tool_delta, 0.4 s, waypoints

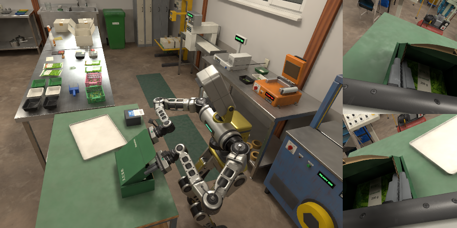R -154 883 927, -86 44 -25, -23 10 97, 2. L -83 881 717, -84 44 -32, -40 -9 91, 2. Base. Camera 1880, 3 58 81, 100 -5 0

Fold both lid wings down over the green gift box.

R498499500501500500520 L496501500500499501498
